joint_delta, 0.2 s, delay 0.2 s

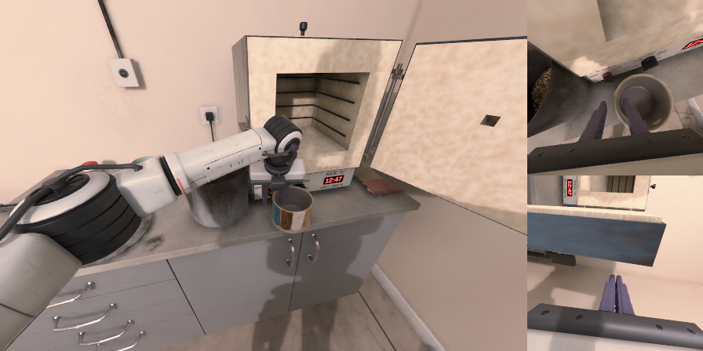R joints 103 102 -38 51 -73 84 -134, 305 -779 434, 98 -2 -17, 17 -2 98, 3. L joints 92 -14 -83 56 -110 85 59, 559 -144 90, 36 -7 -93, -19 -98 0, 39. Torso joints 360. Head -13 33. Camera 157 -20 450, 82 -19 -54, -23 -97 0

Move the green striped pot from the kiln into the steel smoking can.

R500500500500500500500504 L489490494472500488485500
